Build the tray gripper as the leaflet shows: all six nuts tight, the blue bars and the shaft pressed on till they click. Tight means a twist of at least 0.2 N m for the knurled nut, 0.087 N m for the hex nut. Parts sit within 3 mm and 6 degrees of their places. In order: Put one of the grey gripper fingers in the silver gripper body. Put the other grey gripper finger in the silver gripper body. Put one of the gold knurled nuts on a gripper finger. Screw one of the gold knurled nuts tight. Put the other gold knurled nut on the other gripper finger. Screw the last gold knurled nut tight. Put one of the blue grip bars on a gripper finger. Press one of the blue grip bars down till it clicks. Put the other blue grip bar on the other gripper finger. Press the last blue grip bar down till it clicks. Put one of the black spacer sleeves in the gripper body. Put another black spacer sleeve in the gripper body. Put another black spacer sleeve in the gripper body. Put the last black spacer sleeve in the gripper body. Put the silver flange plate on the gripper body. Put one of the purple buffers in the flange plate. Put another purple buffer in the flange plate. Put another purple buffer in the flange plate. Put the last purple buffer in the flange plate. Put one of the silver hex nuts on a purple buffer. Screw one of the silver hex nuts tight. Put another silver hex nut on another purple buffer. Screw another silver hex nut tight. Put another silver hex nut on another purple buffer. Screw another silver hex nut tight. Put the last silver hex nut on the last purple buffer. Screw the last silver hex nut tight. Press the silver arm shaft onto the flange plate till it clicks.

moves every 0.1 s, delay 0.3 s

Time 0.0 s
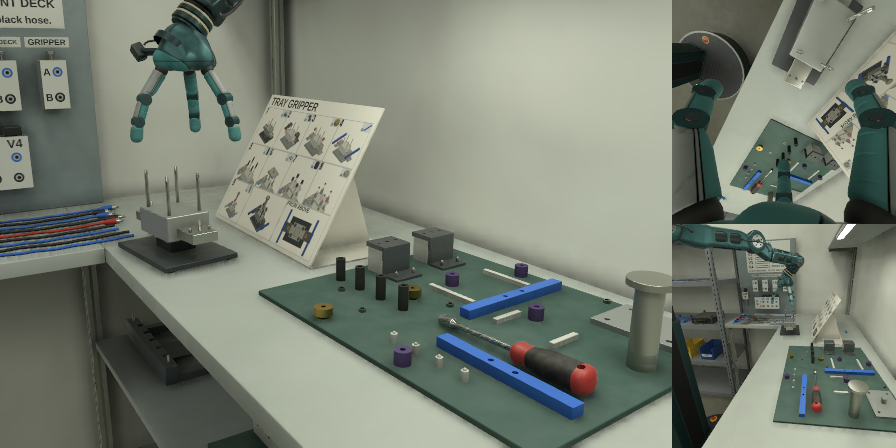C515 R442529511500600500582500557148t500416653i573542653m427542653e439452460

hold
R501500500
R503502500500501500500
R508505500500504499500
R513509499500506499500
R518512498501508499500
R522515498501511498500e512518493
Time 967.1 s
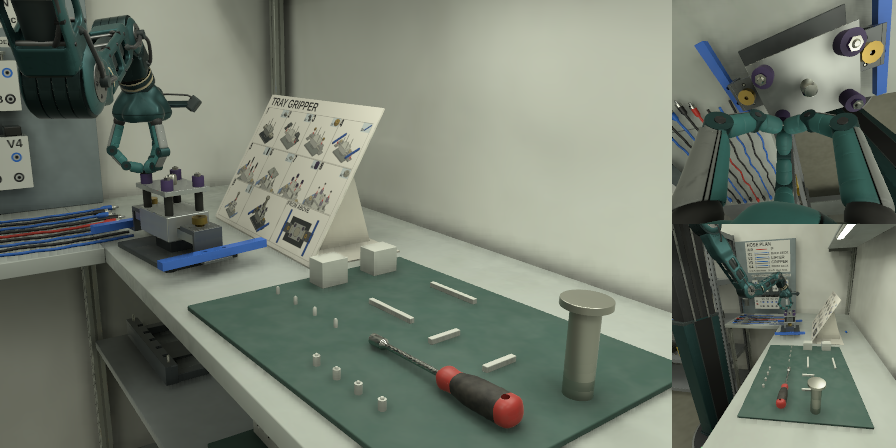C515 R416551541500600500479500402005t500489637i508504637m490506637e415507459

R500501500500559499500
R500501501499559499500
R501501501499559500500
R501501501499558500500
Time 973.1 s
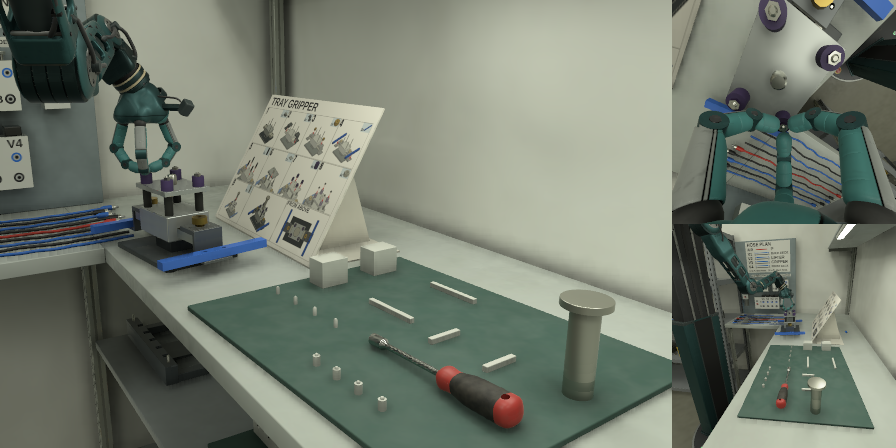C515 R415552541500600499431499428013t500485636i512507637m487508637e411504464

R500500500
hold
R500500500500500501500t500501501i499499500m501499500
Rt500505501i495497500m504497500
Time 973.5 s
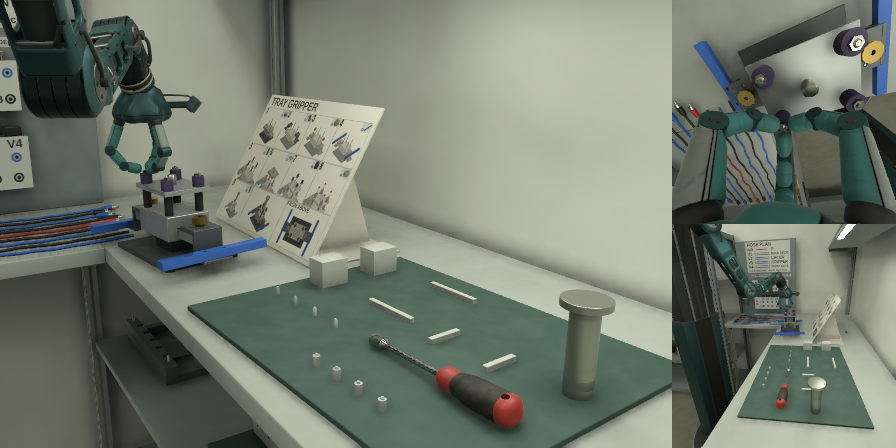C515 R416552541500600500483500402013t500485636i513507637m487508637e415508459

hold
Rt500505500i495497500m505497500
Rt500500499i495497500m502499500
Rt500504497i495497496m505497496
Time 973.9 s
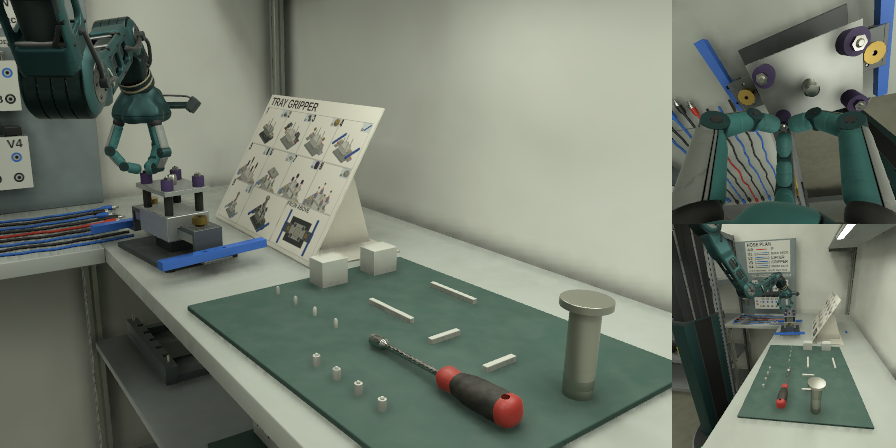C515 R415552541500600500483500401011t500487637i512507637m488507637e415508459

R500501499499501500500
R500502499499517500500
R499502499499539500500m506497495
R499501499500554500500t500505497i495497495m507496495
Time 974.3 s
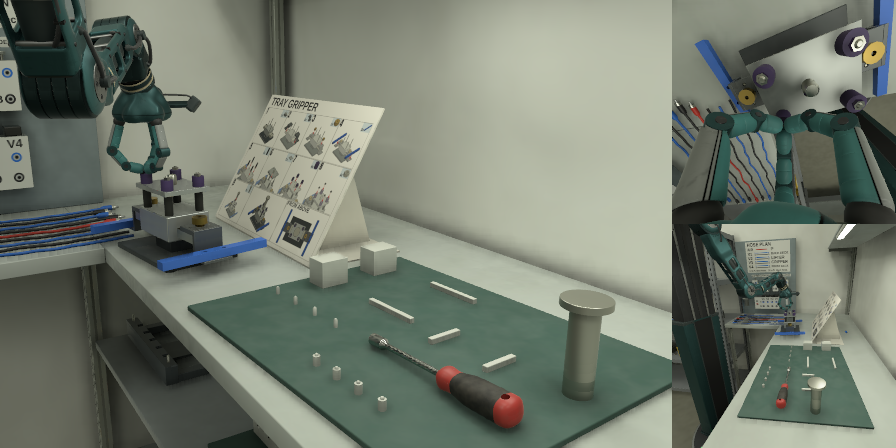C515 R416551541500600500483500401005t500489637i508505638m490506638e415508459

R499501500500558499500i494496495
R500501500499559499500t500506497m508495494
R500501500499559500500t500506496i493496494m509495493
R500501501499559500500i492495494
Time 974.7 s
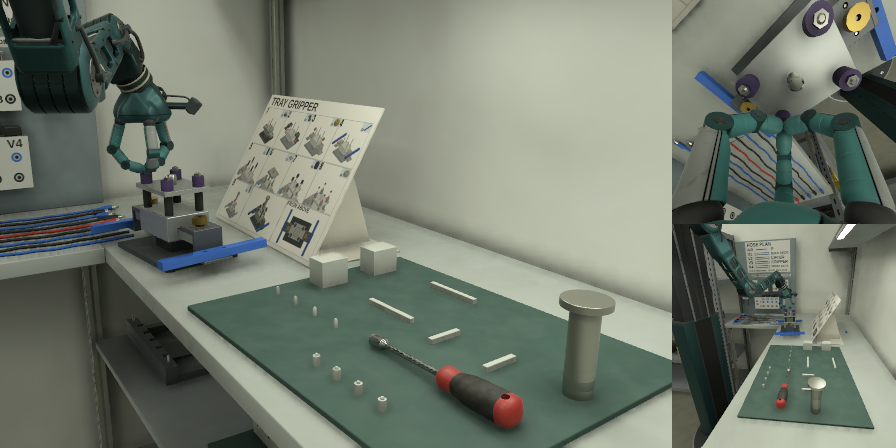C515 R415551541499600500442499419005t500489636i508505637m490506637e412506462

R500501501499559499500t500507496i491495493m510494492
R501501501499557499500
R501501501500554500500t500508495i490494492m511493491
R502501501499543500500i489494491m512493490
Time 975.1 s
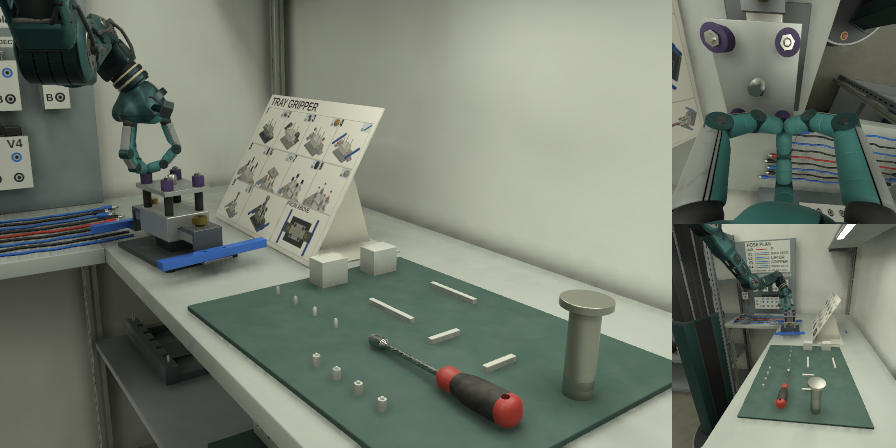C515 R415551541499600500401499489005t500489636i508505636m490506637e408496474

R502501500499523500500
Rt500509494i488493490m513492489
Rt500510493i487493489m514491488
hold
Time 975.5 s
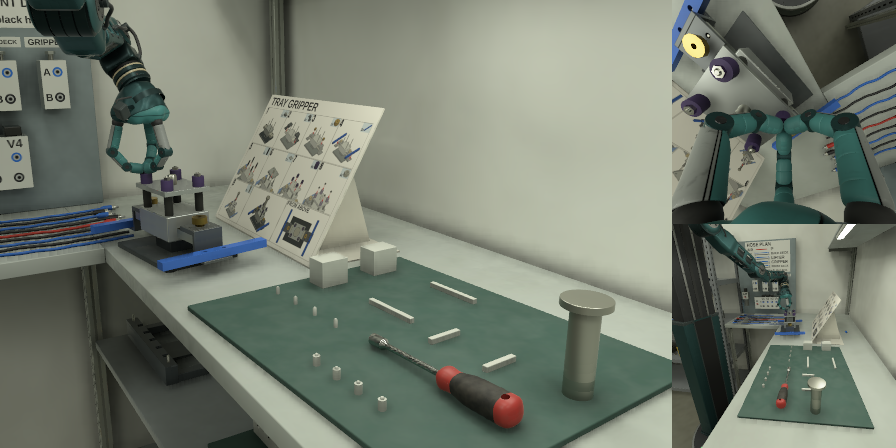C515 R415551541500600500419500559005t500490636i508505637m490506637e409480487

Rt500506496i492496494m509495493
Rt500501500i499499500m501499500
R502501500500490501500t500499500i501500500m499500500
R502501500500471501500t500498500i502501500m498501500
R501501500500455500500t500497500i502501500m497502500
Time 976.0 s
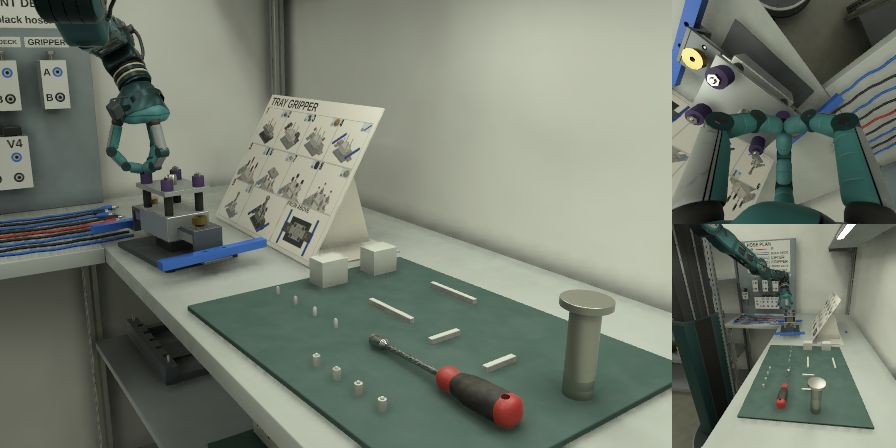C515 R415551541500600500423500564005t500490636i508505637m490506637e409478489

R501501499501446500500t500496500i502501500m497502500
R500501499501442500500i502501500
R501500499501441500500
R500500500501441500500i502501500
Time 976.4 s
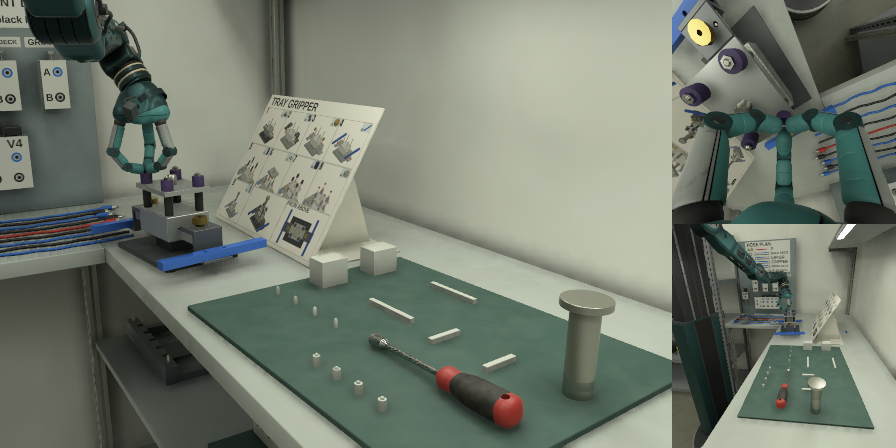C515 R415552541499600500406500535008t500488637i510506637m488507637e408487482

R501500500501441500500
R501500500501441500500m501500500
R501500500501442500500
R501500500501447500500
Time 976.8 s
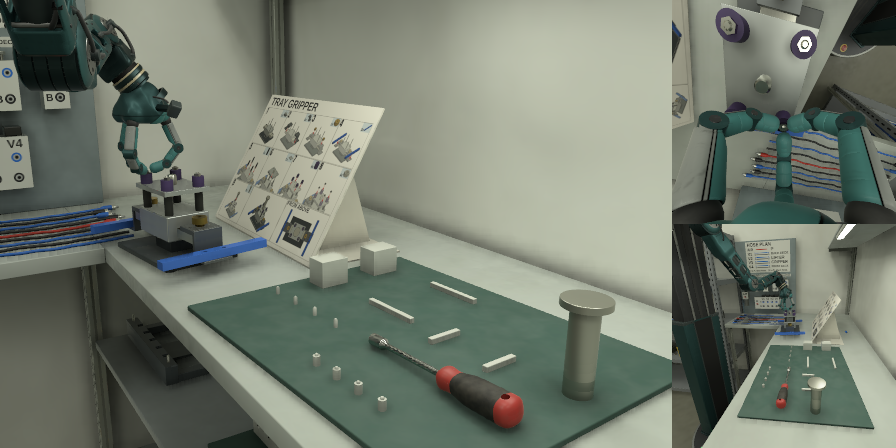C515 R415552541499600499411499454013t500485637i512507637m486508637e410501468

R501500500501467500500
hold
R500500500
R499500500500500500500
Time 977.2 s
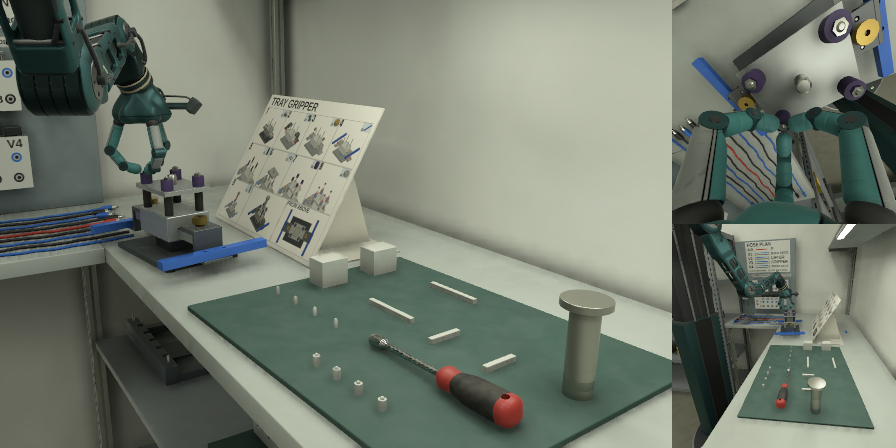C515 R415552541500600499472499404014t500485636i513507637m487508637e414507460

hold
Rt500503500i497498500m503498500
Rt500505500i495497500m505497500
Rt500505500
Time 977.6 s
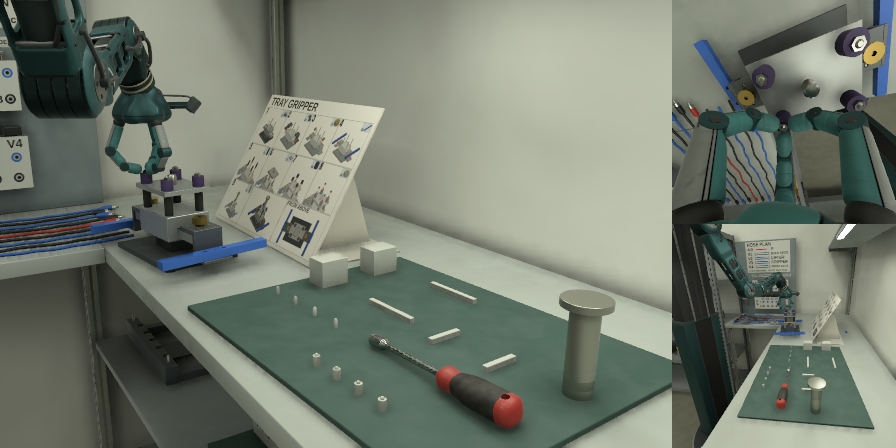C515 R415552541500600500483500401013t500485636i513507637m487508637e415507459

Rt500505500i495497499m505497499
Rt500500499i499499499m501499499
R501501499500501500500t500503497i495497496m505497496
R501501499500506500500
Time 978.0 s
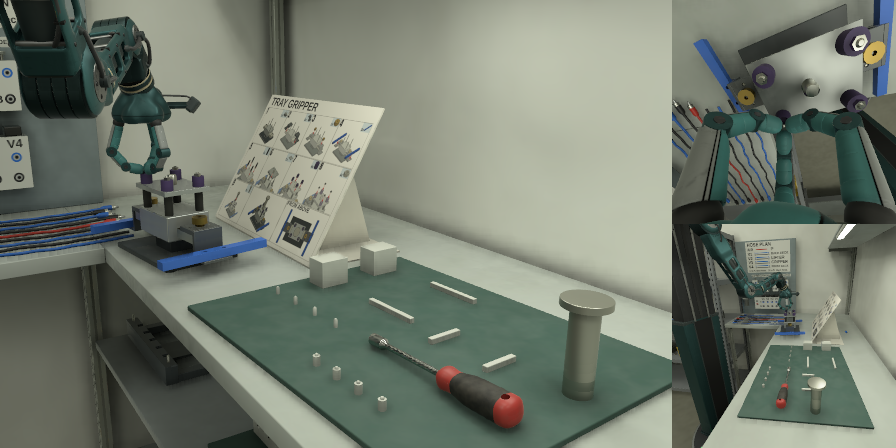C515 R415552541500600500483500401006t500489637i509505637m490506637e415507459

R500501499499525500500m505497496
R500501499499545500500i495497496m506497496
R500501499500556500500t500504497i494497495m507496495
R500501500500559500500t500505497i493496495
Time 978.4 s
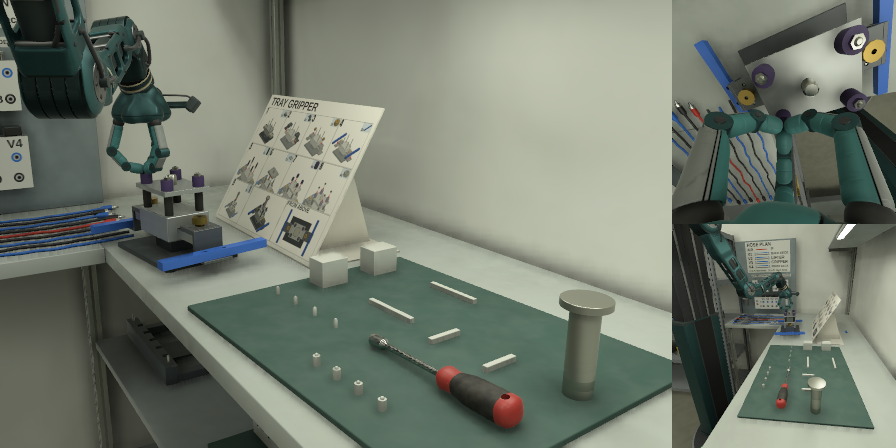C515 R415551541500600500480500402005t500489636i509505637m491505637e415508459

R501501500500559500500i493496494m508495494
R501501500499559499500i492495494
R501501500499559499500t500506496i491495493m509494493
R501501500499558500500t500507495m510494492
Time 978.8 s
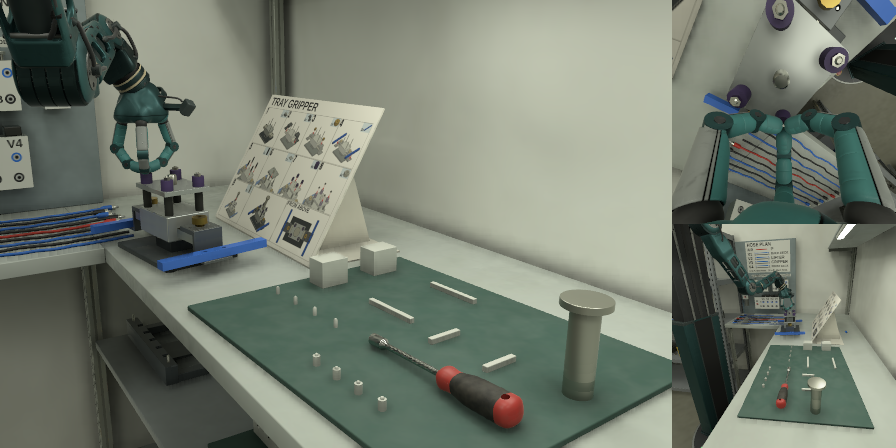C515 R415552541499600500420499440005t500489636i508505637m491505637e410503465

R501501500500555500500i490494492
R501501500500551500500t500508495m512493491
R502500500500535500500t500508494i488493490m513492489
R502500500499516501500
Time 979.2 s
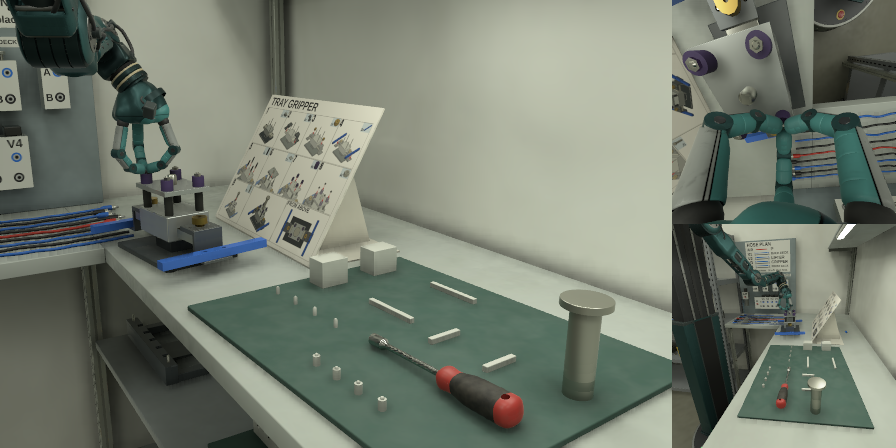C515 R415552541500600500402500519005t500489636i509505637m490506637e408490479

Rt500509493i486492489m515491488
hold
Rt500508494i487493490m513492489
Rt500504498i494497496m506496496
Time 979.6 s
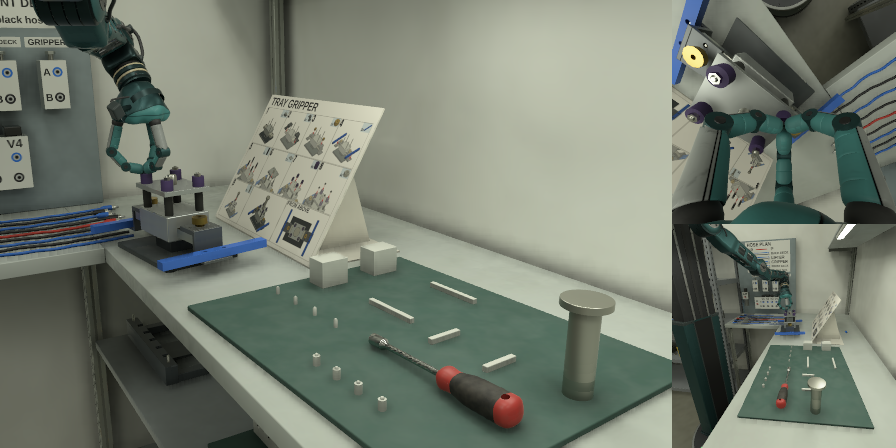C515 R415551541501600500423501564006t500489636i509505637m490506637e409478488

R501501500501498500500t500499500i501500500m499500500
R501501500501483501500
R501501500501464501500t500497500i502501500m498501500
R501501500500450501500t500497500i502501500m497502500
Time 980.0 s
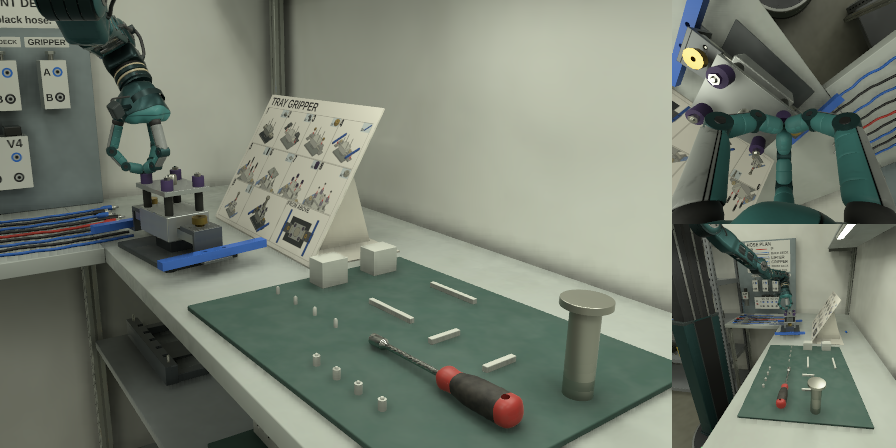C515 R415551541500600499423501564006t500489637i509505637m490506637e409477489

R500501500500444500500t500497500i503502500m497502500
R499500500501441500500i502501500
R499500500501441500500i502501500
R500500500501441500500m500500499
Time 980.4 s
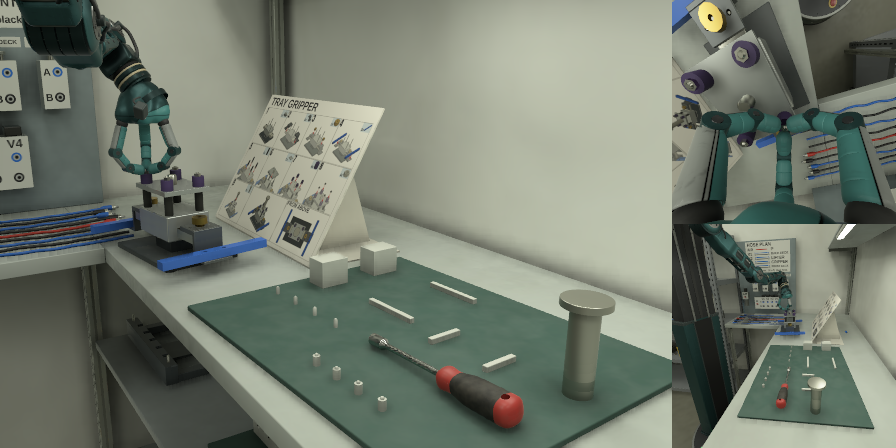C515 R416552541499600499402500518011t500486637i511506637m488507637e408488481

R501500500501441500500i500500499
R501500499501441501500
R500499500501442501500
R501499501501454500500
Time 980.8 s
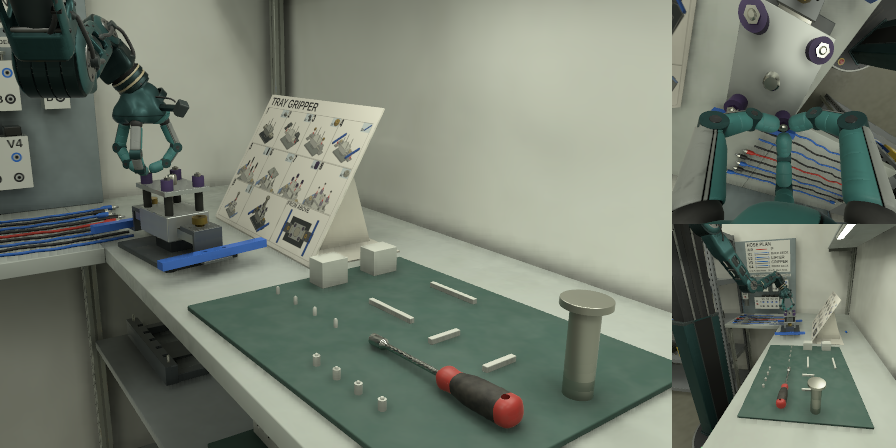C515 R415552541500600499421499438014t500485636i513508637m486508637e410502467

R501499501501476500500
hold
hold
hold
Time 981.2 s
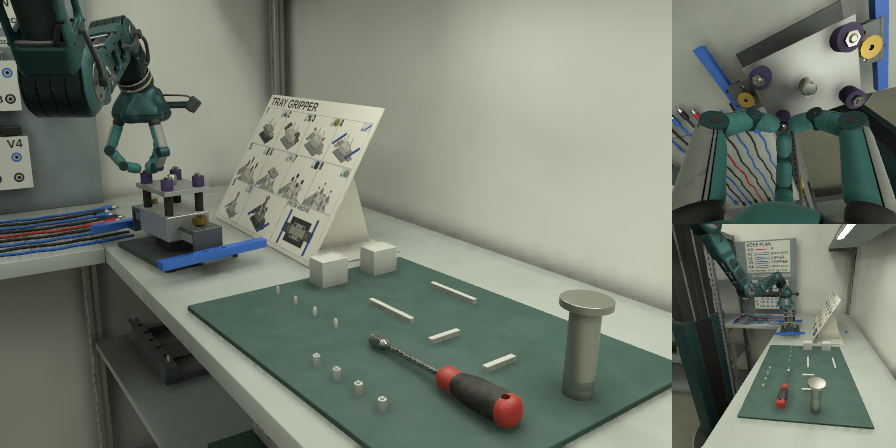C515 R416551541501600500481500402014t500485636i513507636m486508636e415507459

R500501499500521501500
R500501499500538500500
R499500501500531500500
R499499501
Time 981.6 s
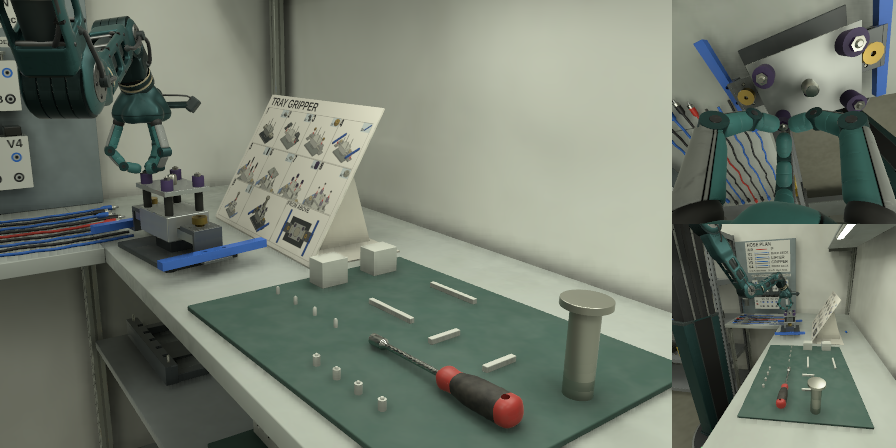C515 R416552541500600500481500402014t500485636i513507636m486508636e415507459

hold
R501500500500500499500
hold
hold
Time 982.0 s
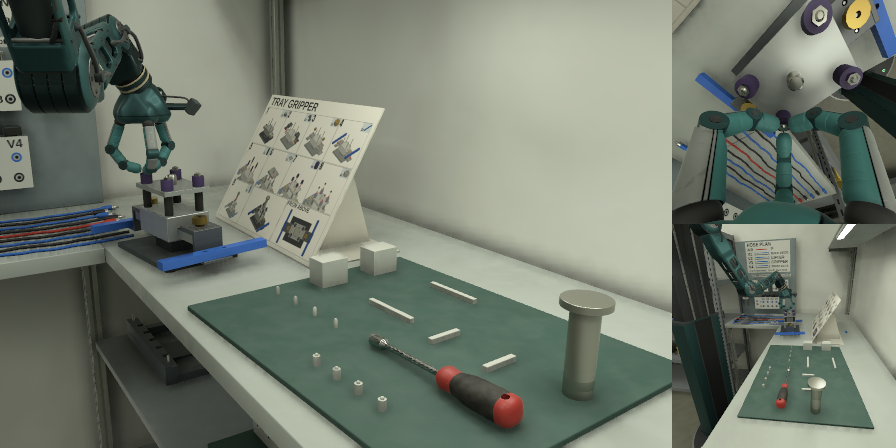C515 R415552541499600500448500414014t500485636i513507636m486508636e413506461

Rt500503500i498499500m502499500
Rt500505500i496498500m504498500
hold
R500500499t500505500i496497500m504498500
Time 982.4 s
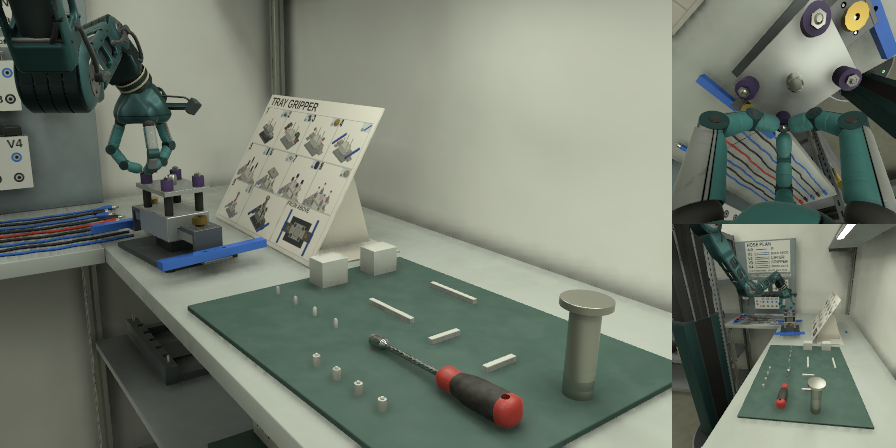C515 R416552541500600500448500414014t500485636i513507636m486508636e413506461

Rt500502500i496497500m501500500
R500500499t500499500i496497500
Rt500504497i495497496m505497496
Ri496498496
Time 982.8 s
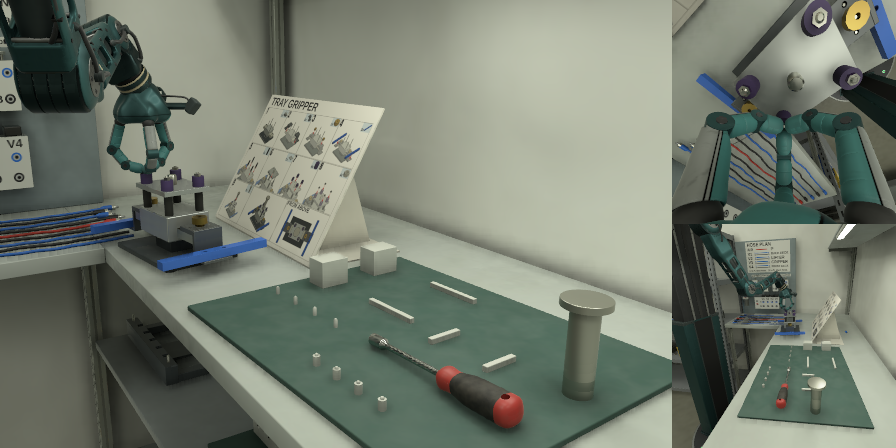C515 R416551541500600500448500414005t500490637i509505637m489506637e413506461

Rm506496496
Rt500505497i495497496
Ri495497495m507495495
Rt500506496i494497495m508495494
Ri493496494m509495494
Rt500507495m509494493
R499501500500501500500i492495493m510494492
R499501500500507500500
R499501500500514500500t500509494i491495492m511493491
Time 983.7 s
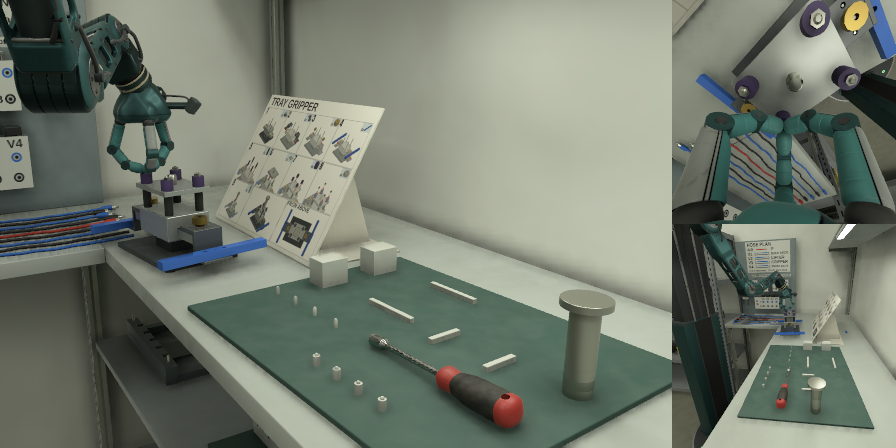C515 R416551541500600500448500414005t500490637i508504637m489506637e413506461

R499501500500518500500i490494491m512492491
R500501500500519500500
R500501500500519500500t500510493i488493489m513492489
R500501500499519500500
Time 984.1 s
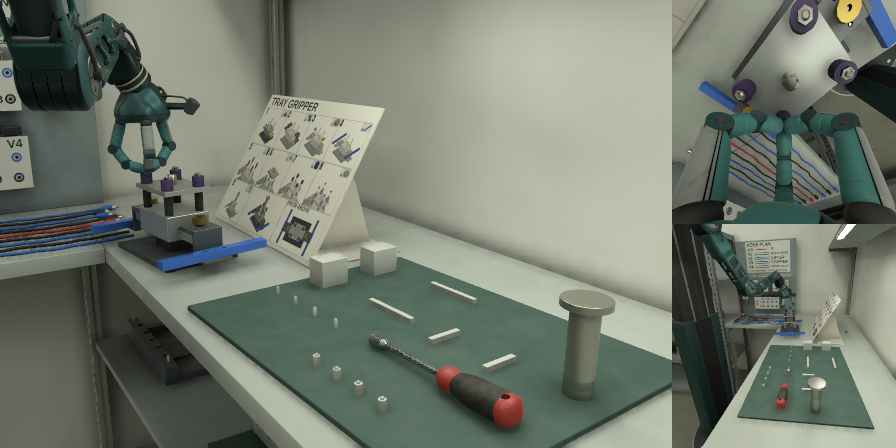C515 R416551541500600500438500422005t500490637i508505637m489506637e412505462

R500501500499519500500t500511492i486492488m514491488
R500501500500517500500i485492487m515490487
R500501500500511500500
Rt500512491i484491486m516490486
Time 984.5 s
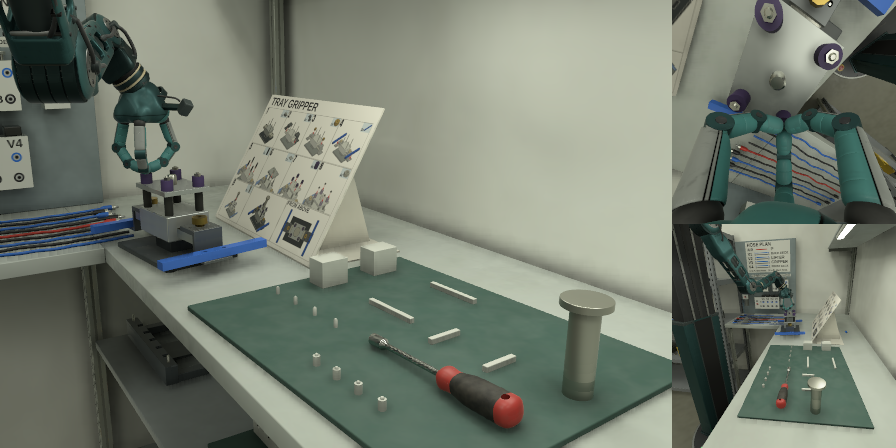C515 R415551541500600500420500441006t500490637i509505637m489506637e410503465

Rt500513490i483490484m517489485
hold
Rt500510492i486492488m514491488
Rt500504498i495497497m505497497
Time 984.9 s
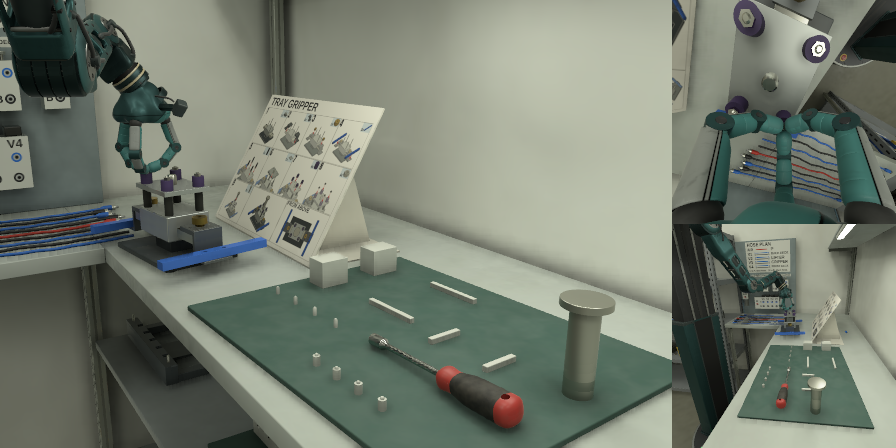C515 R415551541500600500413500451006t500490637i509505637m489506637e410501467

Rt500499500i501500500m499500500
Rt500498500m499501500
Rt500497500i502501500m498501500
Rt500497500i503502500m497502500
Rt500497500i504502500
Rm499501500
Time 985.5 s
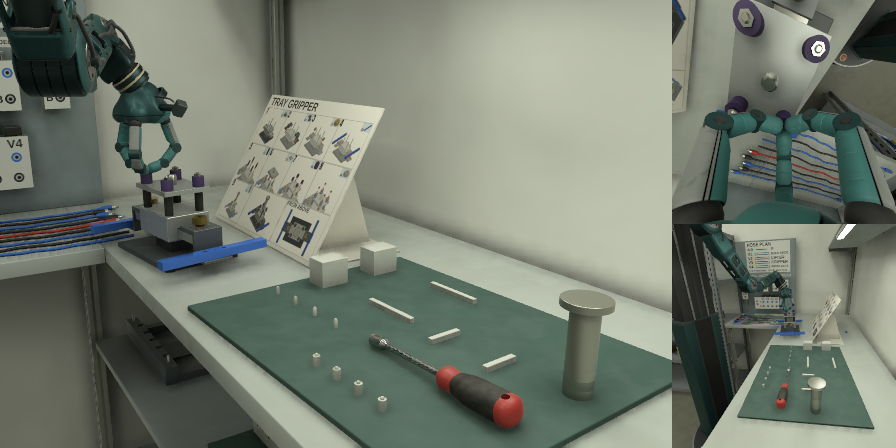C515 R415552541500600500413500451007t500489637i510506637m489507637e410501467

hold
hold
hold
R500500500500492500500
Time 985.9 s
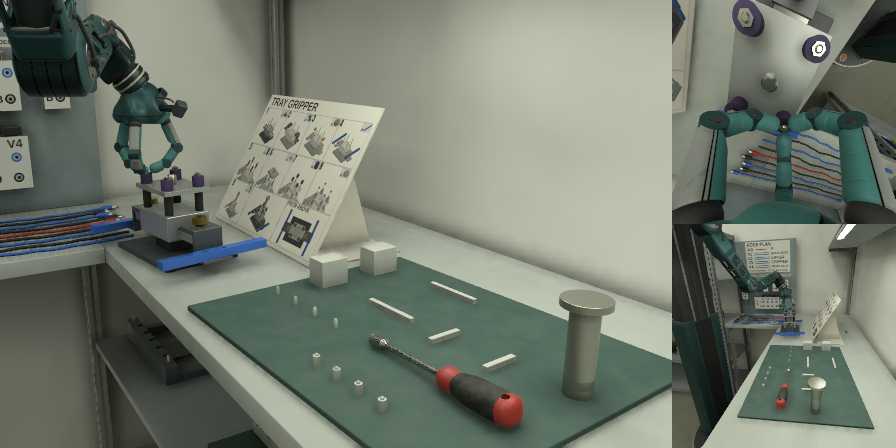C515 R415552541500600500413500452014t500485637i513508637m486508637e410501467

R500500500500484500500
R500501499500481500500
R500500499500479500500
R500501499500472500500
R500500500501467500500
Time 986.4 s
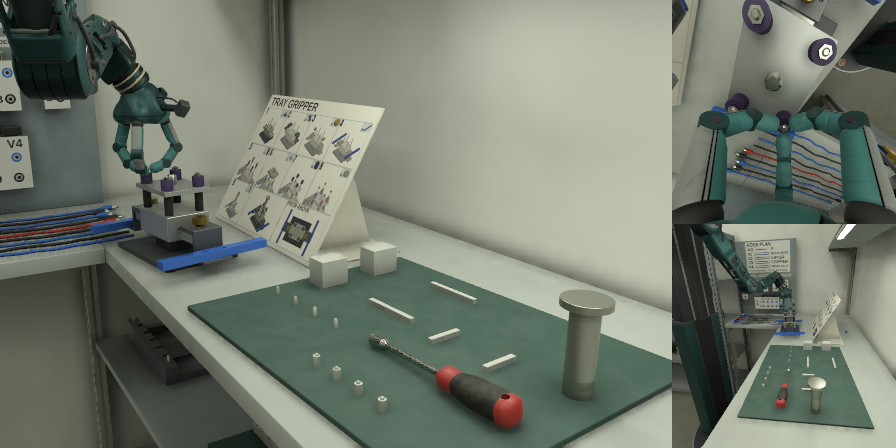C515 R415552541500600500418500442015t500485637i514508637m486508637e410503466

R501500500501477500500
hold
R500500500
hold
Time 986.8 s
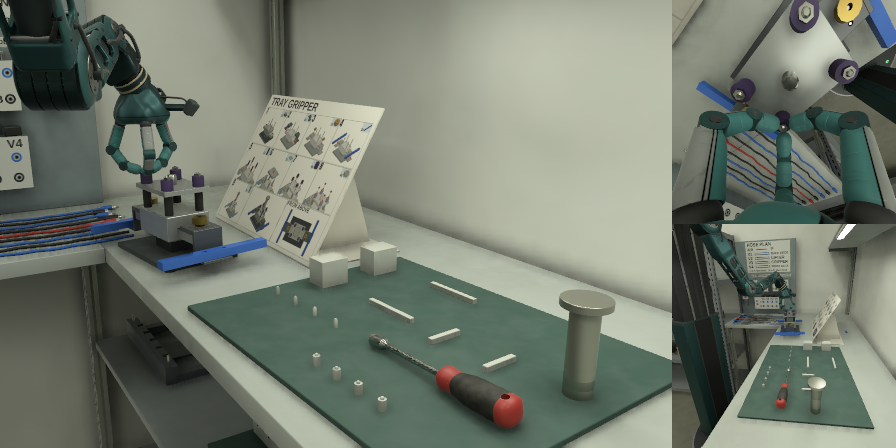C515 R415552541500600500446500416014t500485637i514508637m486508637e412506461

hold
hold
Rt500506500i495497500m505497500
hold
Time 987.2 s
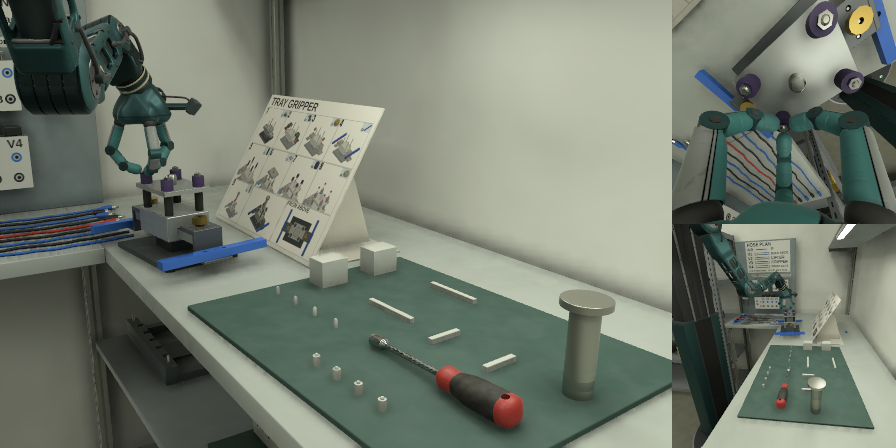C515 R415552541500600500452500412014t500485637i514508637m486508637e413506460

Rm505497499
Rt500500499i495497499m501500499
Ri497498499
Rt500505497i495497496m506497496
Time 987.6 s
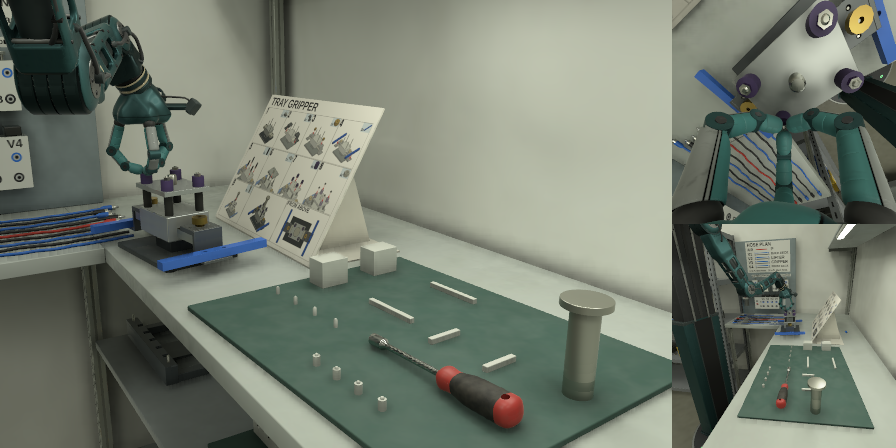C515 R415552541500600500452500412007t500489637i510506637m489506638e413506460

hold
Rt500505498
Rm506496496
Rt500505497i495497496
R500501500500503500500m507495495
R500501500500510500500t500506496i494496495m508495494
R500501500500516500500t500507496i493496494m509494494
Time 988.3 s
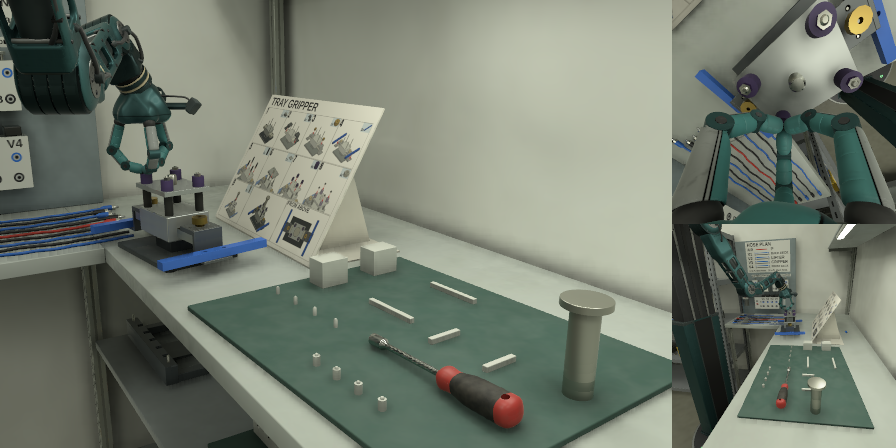C515 R416552541500600500452500412005t500489637i508505637m490506637e413506461

R500501500499518500500t500507495m509494493
R500501500499518500500i491495493m510494493
R500502500500519500500t500508495i490494492m510493492
R500502499500519500500
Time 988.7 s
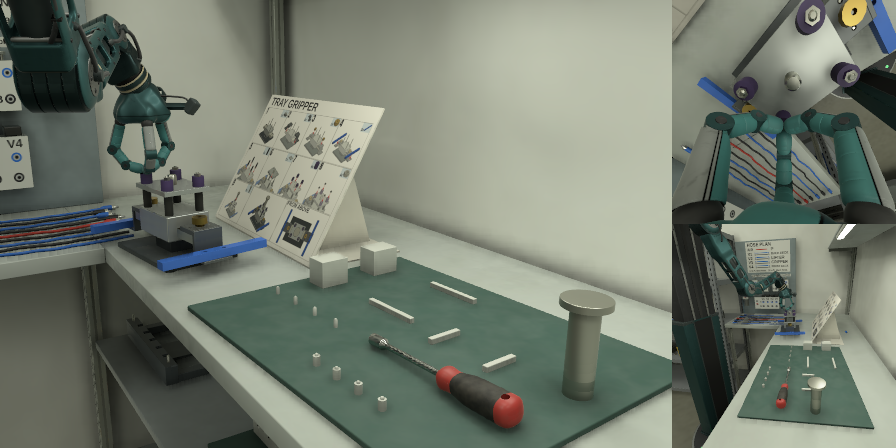C515 R415552541500600501442500419005t500490637i508505637m490506637e412506462

R500502499500519500500t500509494i488493491m512492491
R500502500499515500500t500510493i488493490m513492490
Ri487493489
Rt500510492i486492488m514491489
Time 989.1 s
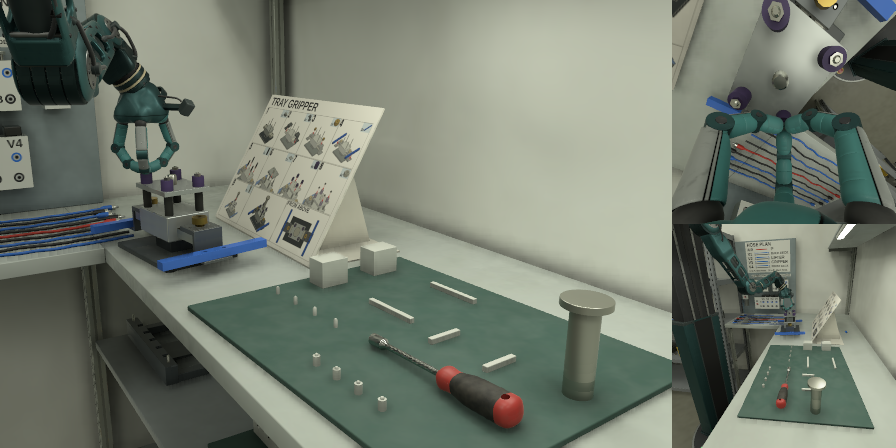C515 R415551541500600501423500437006t500490637i509505637m489506637e411503465

Rt500511492i486492487m515491488
Ri485491486m515490487
Rt500506496i492495494m508495494
Rt500499500i499500500m501500500
Ri501500500m499500500
Rt500498500i502501500m498501500
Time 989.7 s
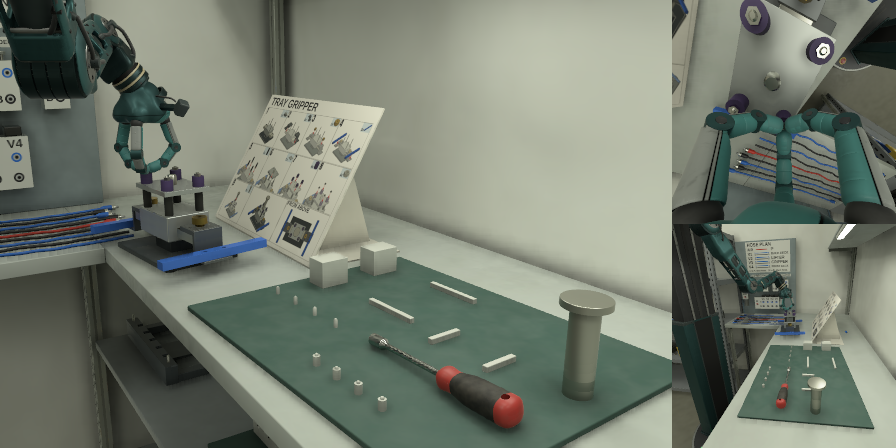C515 R415551541500600500415500447006t500490637i509505637m489506637e410502467

Rt500497500i503502500m497502500
Rt500496500i503502500m497502500
Rt500496500i503502500m497502500
Rt500496500
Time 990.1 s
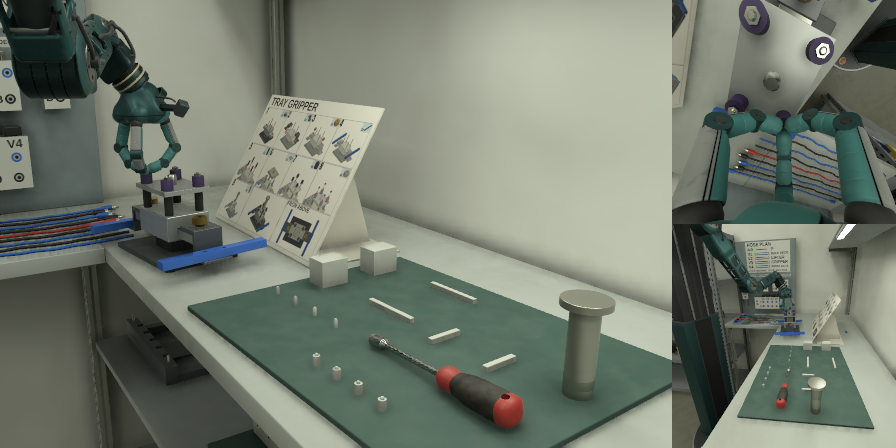C515 R415552541500600500415500447008t500488637i510506637m488507637e410502467

Rt500498500
hold
Rt500501500m501500500
hold
